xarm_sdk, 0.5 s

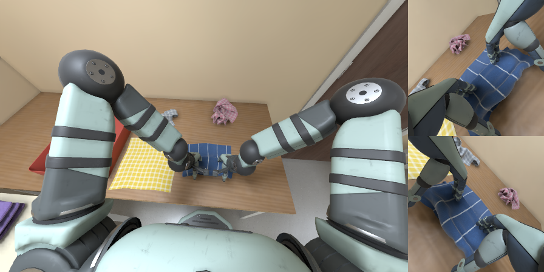R 358 -54 50, -23 12 -97, 96 18 -21, 81, tips 12 -11 103, 17 89 104, 3 89 105, -10 90 102. L 356 57 50, -22 -13 -97, -97 11 20, 81, tips 13 11 103, 18 -88 105, 3 -90 105, -10 -90 102. Base. Head 5 55. Camera 126 6 640, 57 5 -82, 9 -100 0
right.set_servo_cartesian([358.5, -53.9, 49.8, -168.0, -9.1, 98.7])
right.set_gripper_position(850)
right.move_thumb(12.4, -10.6, 103.1)
right.move_index(17.3, 89.1, 103.8)
right.move_middle(3.2, 89.5, 105.3)
right.move_ring(-10.4, 90.2, 102.3)
left.set_servo_cartesian([356.1, 56.5, 50.0, 168.0, -8.4, -94.8])
left.set_gripper_position(850)
left.move_thumb(12.6, 10.6, 103.2)
left.move_index(17.7, -87.7, 104.7)
left.move_middle(3.3, -89.6, 105.4)
left.move_ring(-10.4, -90.3, 102.3)
base.move(0.0, 0.0, 0.0)
head.move(5.0, 55.0)

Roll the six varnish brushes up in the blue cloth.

right.set_servo_cartesian([357.4, -53.3, 48.3, -168.0, -9.1, 98.7])
right.move_thumb(13.0, -10.8, 102.7)
right.move_index(17.3, 89.0, 103.9)
right.move_middle(3.1, 89.6, 105.4)
right.move_ring(-10.5, 90.1, 102.5)
left.set_servo_cartesian([356.0, 56.2, 47.3, 168.0, -8.4, -94.8])
left.move_thumb(12.4, 10.7, 103.2)
left.move_index(17.8, -89.7, 104.1)
left.move_middle(3.3, -90.3, 104.9)
left.move_ring(-10.5, -90.9, 102.0)
